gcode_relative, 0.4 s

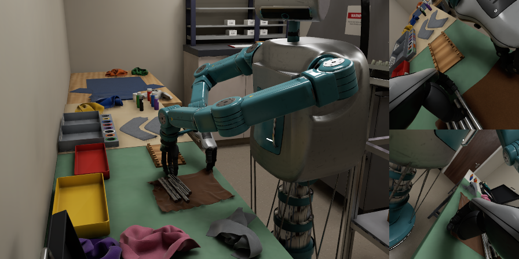R 288 -135 21, 0 6 -100, 5 100 6, 0, tips 11 53 119, 21 45 122, 3 58 126. L 435 -120 27, -4 30 -95, -13 94 30, 46, tips 15 -17 124, 21 -78 125, 4 -78 125. Base. Camera 712 1114 589, -27 -91 -31, -96 28 0

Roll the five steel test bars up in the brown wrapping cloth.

T2 G91 G1 X-1.3 Y12.4 Z-0.1 A0.0 B0.0 C0.0 S45.9
